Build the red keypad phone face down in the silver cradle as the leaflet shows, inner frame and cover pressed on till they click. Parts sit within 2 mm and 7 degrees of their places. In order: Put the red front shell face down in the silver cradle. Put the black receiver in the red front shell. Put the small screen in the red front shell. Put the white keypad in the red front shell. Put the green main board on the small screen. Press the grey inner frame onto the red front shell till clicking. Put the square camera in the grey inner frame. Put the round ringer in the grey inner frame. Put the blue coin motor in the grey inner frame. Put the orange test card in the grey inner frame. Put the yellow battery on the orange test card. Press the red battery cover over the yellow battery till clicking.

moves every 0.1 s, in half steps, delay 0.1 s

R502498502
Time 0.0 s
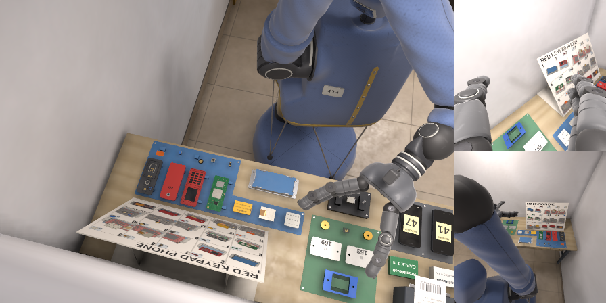C567 R552679282429532437441522578153t500408677i515590678m485590678e551585393

R502494502
R502488502e500492498
R502480504e502482496
R502472504e502474496
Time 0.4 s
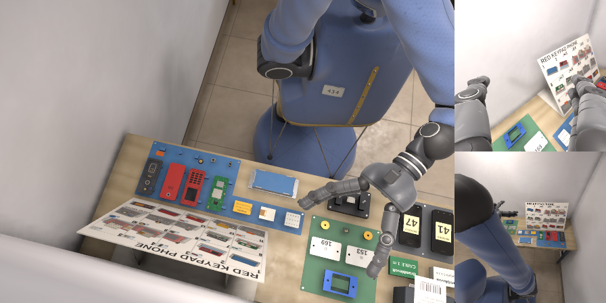C567 R552677282429532437441522578153t500408677i515590678m485590678e551584393

R502464502e500466496
R502456502e498460496
R502450502e496458498
R502446502e496458502
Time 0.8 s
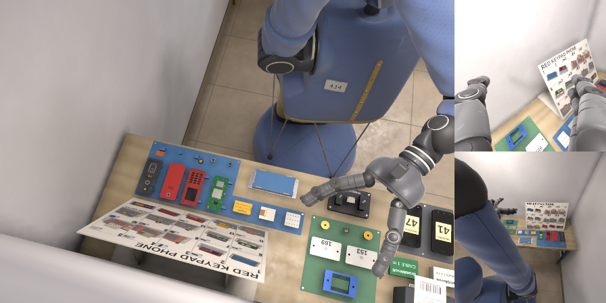C567 R552669282429532437441522578153t500408677i515590678m485590678e551577393

R502448504e496458500
R502454504e500458496
R502458502e501460494
R502458502e502460496
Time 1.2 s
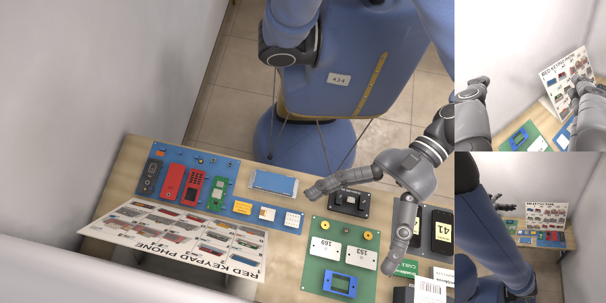C567 R552659282429532437441522578153t500408677i515590678m485590678e551567394

R502458502e502460496
R502456502e500460496
R502458502e500460496
R502456504e500460496
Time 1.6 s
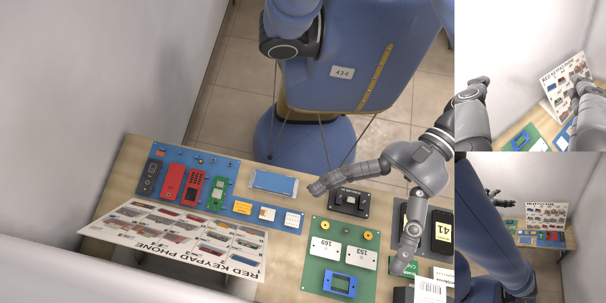C567 R552650282429532437441522578153t500408677i515590678m485590678e551558394

R502456504e500460496
R502458502e502460496
R502458502e502460496
R502456502e500460496
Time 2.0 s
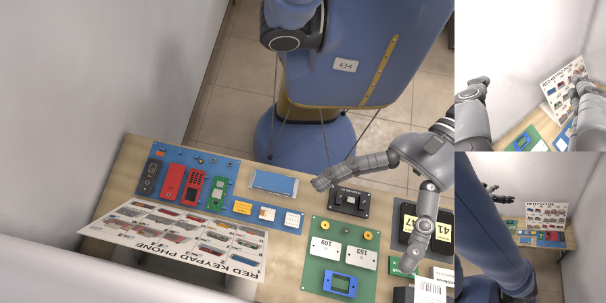C567 R552641282429532437441522578153t500408677i515590678m485590678e551549394

R502456504e498460496
R502458504e500460496
R502456502e502460496
R502456502e502460496
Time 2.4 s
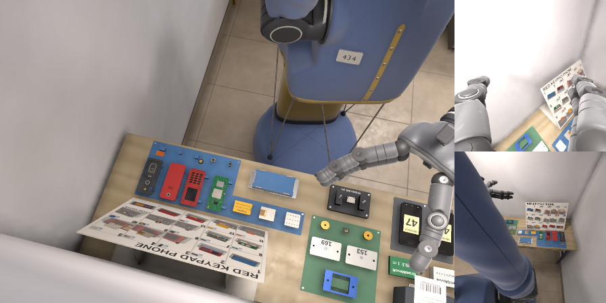C567 R552632282429532437441522578153t500408677i515590678m485590678e551540394

R502456504e500460496
R502458504e500460496
R502456502e500460496
R504456502e500460496
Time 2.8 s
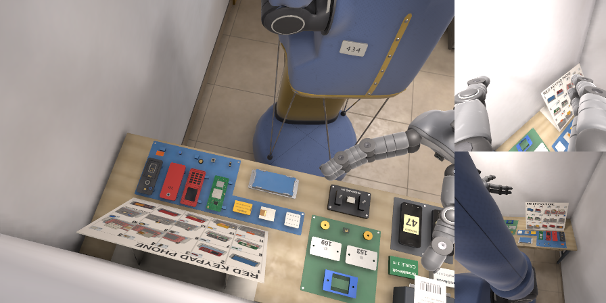C567 R552623282429532437441522578153t500408677i515590678m485590678e551531394

R504458504e500460496
R502458504e501460494
R502456502e501458494
R502458502e501458494
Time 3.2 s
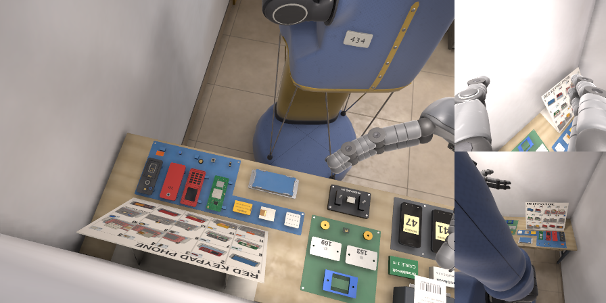C567 R552614282429532437441522578153t500408677i515590678m485590678e551523394

R502466504e503460490
R502474504e503472492
R502484502e501484494
R502490502
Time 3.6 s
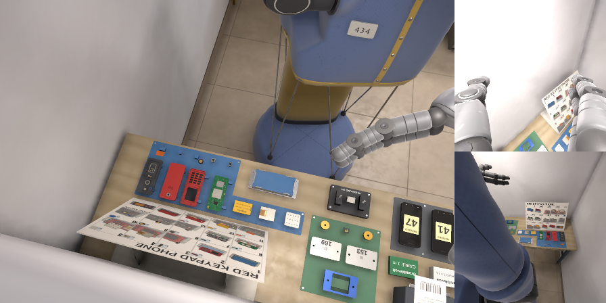C567 R552608282429532437441522578153t500408677i515590678m485590678e551514393

hold
hold
hold
hold
hold
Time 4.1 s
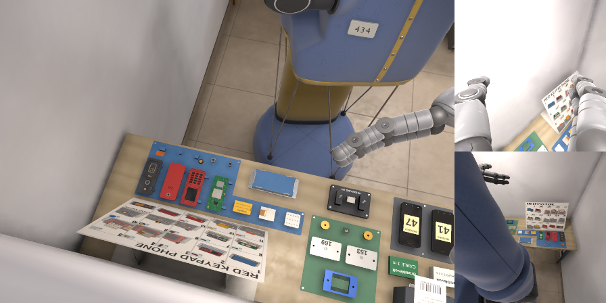C567 R552608282429532437441522578153t500408677i515590678m485590678e551513393

B498506494
B493516484
R509496505 B489528473
B486538463
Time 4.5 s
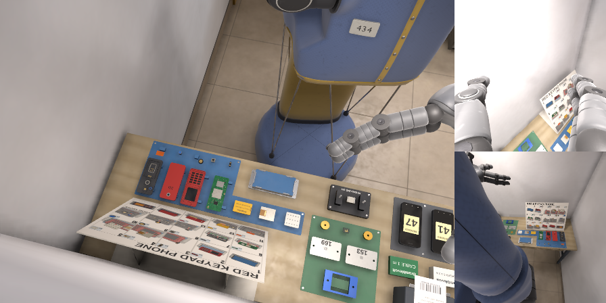C567 R551608284427532439443522580153t500408677i515590678m485590678e554513395

B483547454
B480554448
B478559443
B478561441
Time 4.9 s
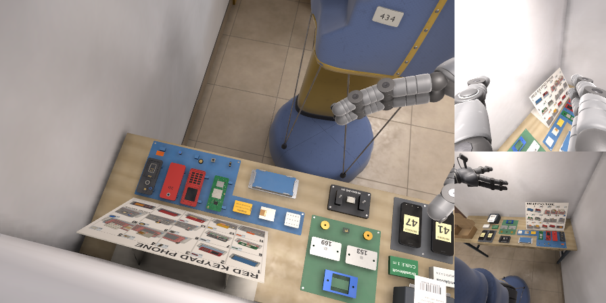C567 R551608299419532450455522587153t500408677i515590678m485590678e568514407

B479560441
B479557444
B480553449
B483545457
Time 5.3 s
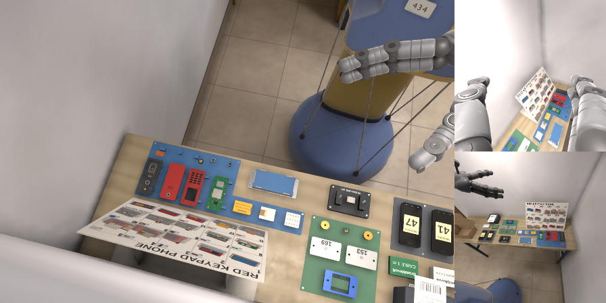C567 R553608316412532465471522593153t500408677i515590678m485590678e588514420

B487536465
B490525475
B494514487
hold
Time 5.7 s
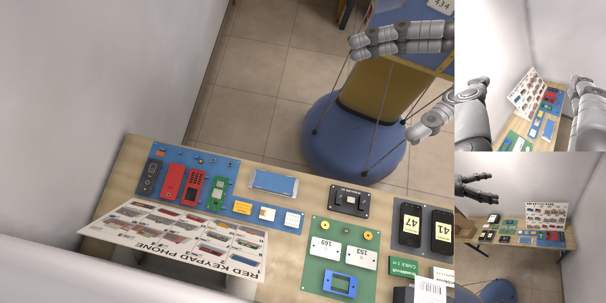C567 R556608325409532474480522596153t500408677i515590678m485590678e602514426

hold
hold
hold
hold
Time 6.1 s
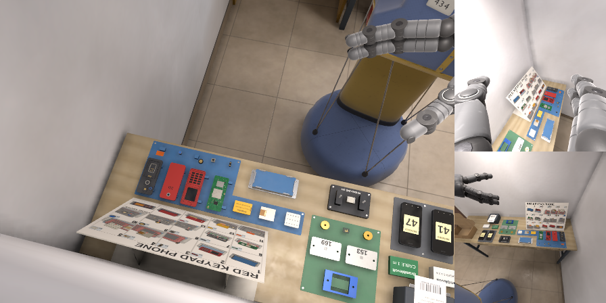C567 R555608325409532474480522596153t500408677i515590678m485590678e602514426

hold
hold
hold
R482508498498500498500t500504500i500496500m500496500e502500498
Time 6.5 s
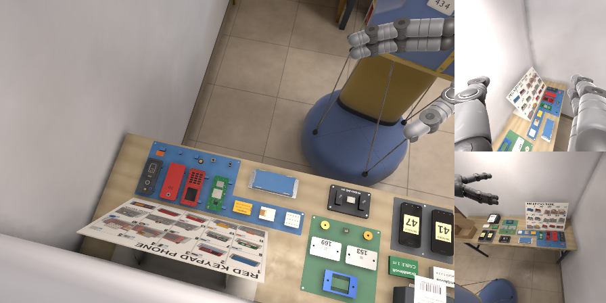C567 R555608325409532474480522596153t500408677i515590678m485590678e603513426

R459518497498502496500t500512500i500488500m500488500e487502493
R439532495493506489500e446506484
R420544491486510481500t500510499i500490499m500490499e409510482
R411554492479516474500t500508499i500490499m500490499e390514484
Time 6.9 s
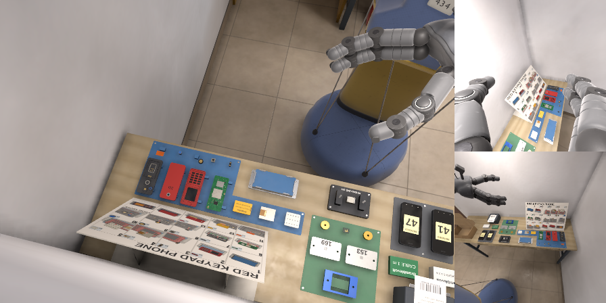C567 R545613324410536475485527595137t500419677i515579679m485579679e598514425

R413558496476520468500t500507500i500489500m500489500e378518492
R417562499474522465500t500506500i500488500m500488500e371522499
R420562501471526461500t500506500i500488500m500488500e367528503
R422566501471530461500t500507500i500488500m500488500e366536505
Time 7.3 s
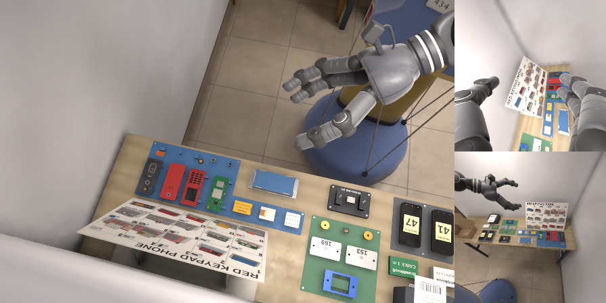C567 R525628323417553481508545589115t500428677i515565678m485565678e573518423

R426570500473532461500t500508500i500488500m500488500e368544507
R426574500475536459500t500508500i500488500m500488500e370552509
R428574500475538459500t500509500i500488500m500488500
R430576502477540460500t500509500i500488500m500488500
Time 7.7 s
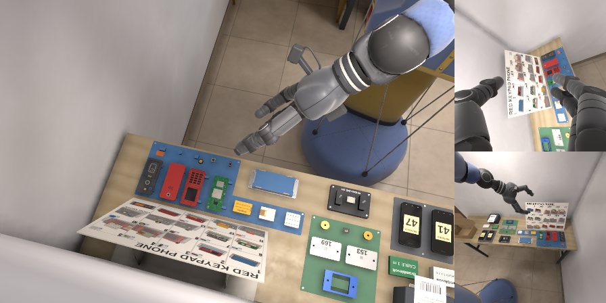C567 R508644323433573488545553571092t500437677i515551678m485551678e546526425

R434580504480540462500t500510500i500488500m500488500
R436582503480542464500t500509500i500488500m500488500
R438584503482542466500t500511500i500488500m500488500
R442588503486542467500t500512500i500488500m500488500
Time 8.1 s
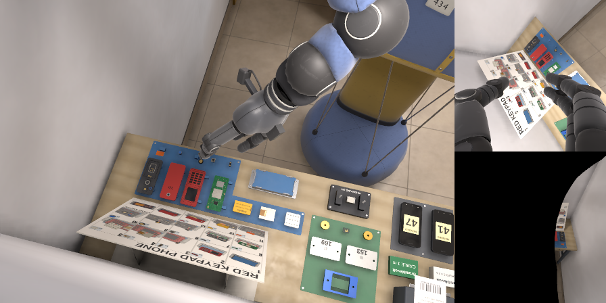C567 R492666324455589494581543540063t500450677i515535678m485535678e514545428

R446590504488540467500t500512500i500495500m500495500
R452590503490538469500t500512500i500495500m500495500e390614509
R454590505493538473500t500512500i500496500m500496500e392626508
R456594503495536474500i500499500m500499500
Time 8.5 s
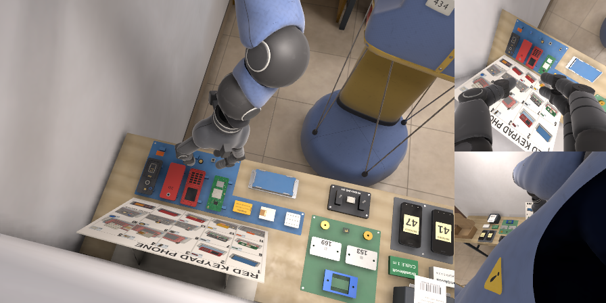C567 R482684325474597498596526514043t500463677i515529678m485529678e498561429

R462598502495532476500t500504499i500495499m500495499
R468598502496528480500t500502500i500499500m500499500
R470600503498526484500t500504499i500497499m500497499e461574490
R476602503498522486500t500512497i500493498m500493498e468570486
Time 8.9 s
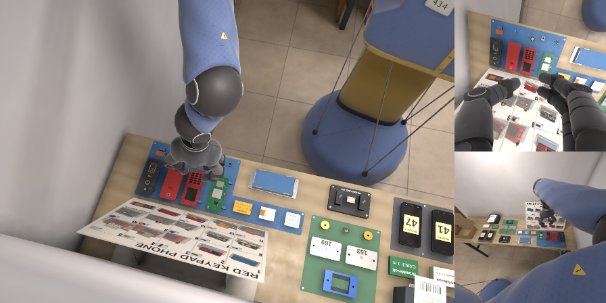C567 R473706325490600500599510490033t500470676i515525678m485525678e484582429

R482604502499518488500t500501500i500499500m500499500
R488598503499514490500t500505498i500496499m500496499e461594492
R494588503499508494500t500496502i500504502m500504502e456610501
R496568502498504498500i500504501m500504501e462600504
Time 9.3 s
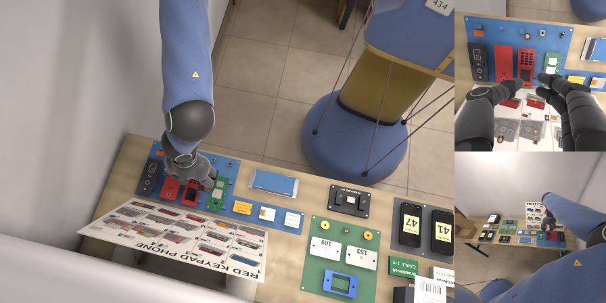C567 R470729325499600501597501477024t500476675i515522677m485521677e477598427

R500544502498502500500e476572503
R502520500e488542499
hold
R504496502500500500500
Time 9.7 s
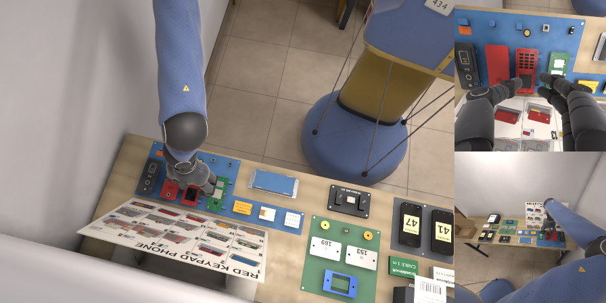C567 R469738326500600500597500476031t500473677i515526678m485526678e471613428

hold
hold
hold
R502496500
R502496500
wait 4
R504494502
R506494501
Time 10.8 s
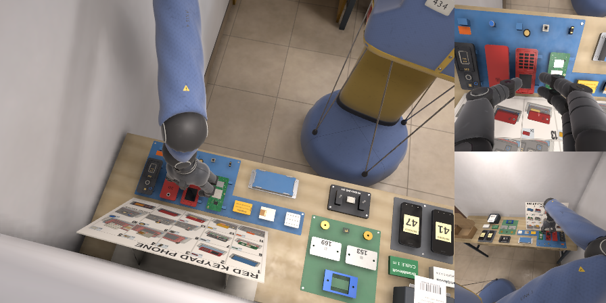C567 R469738326500600500597500476031t500473677i515526678m485526678e471613428

R504494502
hold
hold
hold
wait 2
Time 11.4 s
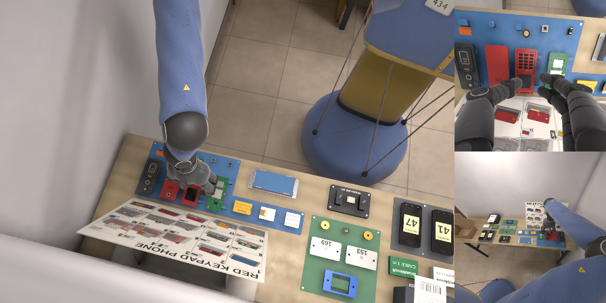C567 R469737326500600500597500476031t500473677i515526678m485526678e471613428

hold
R502500504
R499504506
R497506506
R499506506
R499504506498502502500
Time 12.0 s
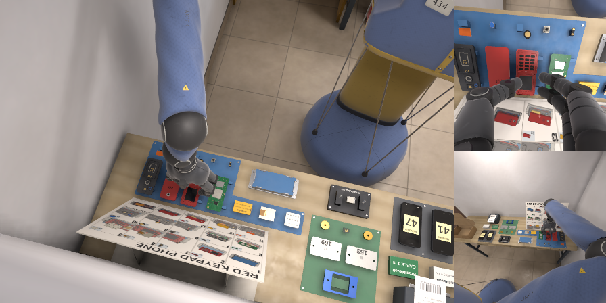C567 R469739327500600500597500476031t500473677i515526678m485526678e471614429

R499504506
R498510504
R500516504e492528503
R500516502e490538503
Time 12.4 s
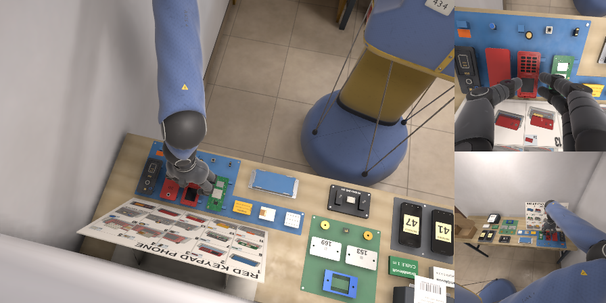C567 R468741327499600500597501475031t500473677i515526678m485526678e470615430

R502514502e492532503
R504510502
R502506502
R502502500
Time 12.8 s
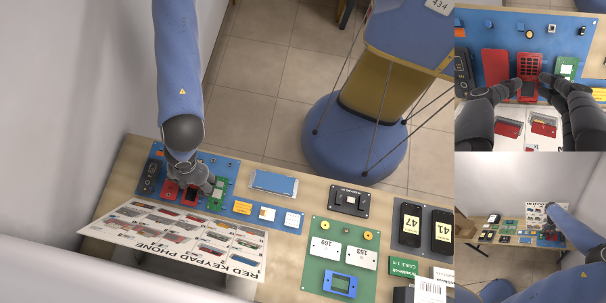C567 R468745328499600500597501475031t500473677i515526678m485526678e469620430

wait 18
Rt500501500
hold
hold
Rt500505500i500495500m500495500
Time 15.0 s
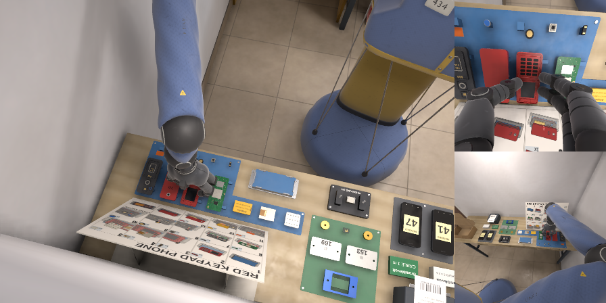C567 R468746328499600500597501475030t500473677i515526678m485526678e469621430

hold
Rt500505500
Rt500502499i500499499m500499499
Rt500505498i500497499m500497499
Rt500508497i500494498m500494498
Rt500509497
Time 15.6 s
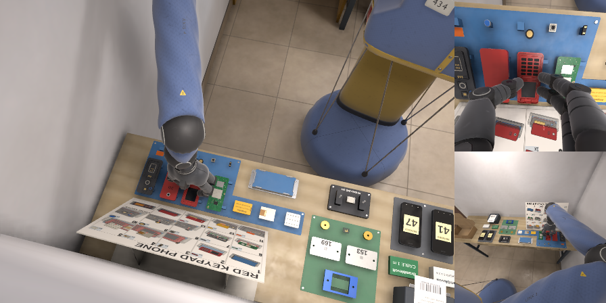C567 R468745328499600500597501475027t500475677i515524678m485524678e469621430

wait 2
R504484502
R506470501498496502500
R521452504491486507500
R539444506486474516500
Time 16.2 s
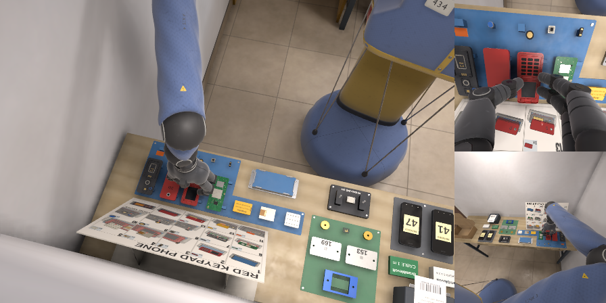C567 R468742328498600498597502478027t500475677i515524678m485524678e469619431

R557448510480464522500
R569460508479454529500
R574472510481450530500e489512548
R578478509485448530500e490520535
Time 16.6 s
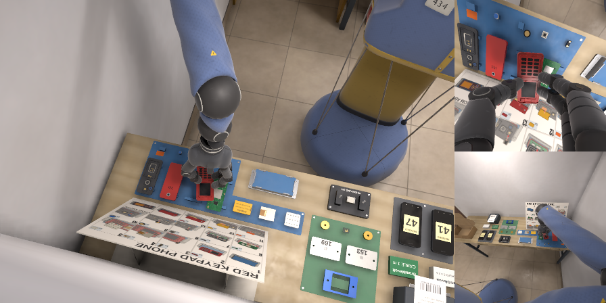C567 R480732329483597481598519506027t500475677i515524678m485524678e467615442

R580484509491446527500e494510519
R584488509497444523500e500496504
R586492508506442517500
R585496506516442512500
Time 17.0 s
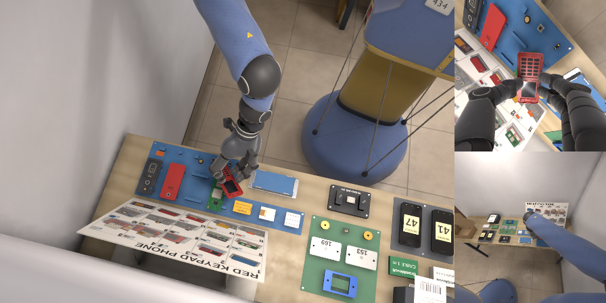C567 R497729330475591468583537542027t500475677i515524678m485524678e467616446

R581500505523444505500
R577504505530446499500e514480450
R573508504533448492500e517482442
R569512502535450488500e521486435
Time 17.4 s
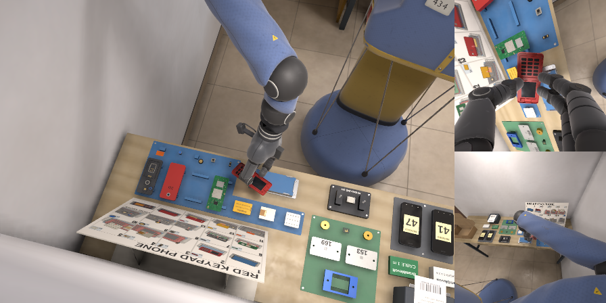C567 R514730331484596476556529578027t500475677i515524678m485524678e470612436

R563522503535454486500e520496431
R555528502531460486500e520502431
R538530500521474490500
R520526502511486493500
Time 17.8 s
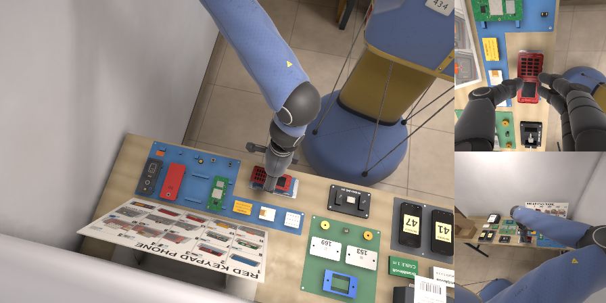C567 R527736332498600496529504596027t500475677i515524678m485524678e474609421

R508514503
hold
R502498502500500500500
hold
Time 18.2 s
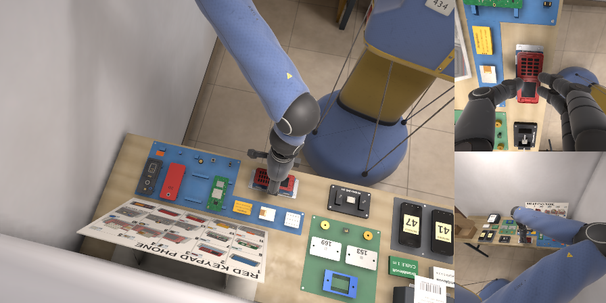C567 R529739332501600499525501597027t500475677i515524678m485524678e475611417

hold
hold
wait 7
R504502498
R506506495
